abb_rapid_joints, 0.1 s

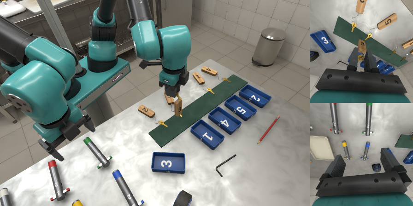R joints -4 16 111 -24 57 18, 527 -328 1068, 0 0 -100, 0 100 0, 94. L joints -29 42 90 -18 62 47, 622 4 1026, -5 0 -100, -11 99 1, 19. Camera 886 -383 1491, -45 49 -75, 79 60 -8
T_ROB_R: MoveAbsJ [-4.3,15.6,111.3,-24.1,57.1,18.2], vmax, fine, tool0;
T_ROB_R: g_MoveTo 94.0;
T_ROB_L: MoveAbsJ [-29.1,42.0,89.7,-18.5,62.3,46.7], vmax, fine, tool0;
T_ROB_L: g_MoveTo 18.9;

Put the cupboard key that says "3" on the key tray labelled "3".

T_ROB_L: MoveAbsJ [-31.9,46.6,82.6,-16.8,64.8,53.6], vmax, fine, tool0;
T_ROB_L: g_MoveTo 13.2;
